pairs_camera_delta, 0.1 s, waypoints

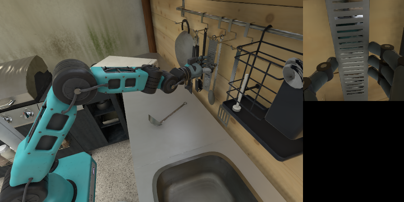R 247 -161 615, 86 -39 34, -50 -49 71, 37, tips 0 -27 122, 19 24 123, 0 25 123, -19 25 123. Camera 613, -15 -76 -63

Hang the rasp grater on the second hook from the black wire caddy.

position x=-8 y=+2 z=-3 rotation rx=-0.8 ry=+0.1 rz=+4.4 grip=-14 thumb thumb_x=+0 thumb_y=+21 thumb_z=-7 index index_x=+0 index_y=-12 index_z=-3 middle middle_x=+0 middle_y=-11 middle_z=-3 ring ring_x=+0 ring_y=-12 ring_z=-3
